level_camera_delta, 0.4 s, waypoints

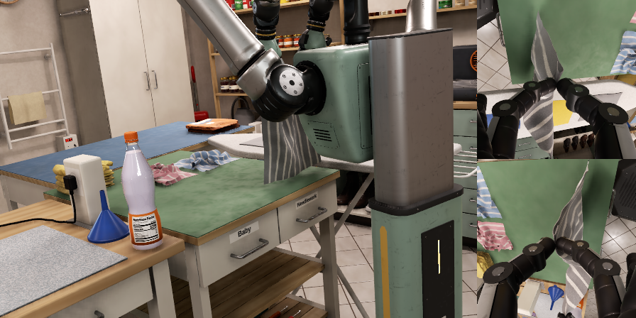R 204 157 1715, -29 95 8, 71 27 -66, 0, tips 0 -10 145, 23 84 142, 0 7 147, -23 84 142. L 62 161 1558, -10 96 27, -71 -25 66, 0, tips 0 10 146, 23 -85 141, 0 -8 148, -23 -84 142. Base. Camera 1347, -2 24 97, 99 10 0

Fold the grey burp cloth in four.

R500500500t500506498i500501500m500491496r500500500 L500500500500500500500t500493497i500500500m500511495r500501500 B500500500
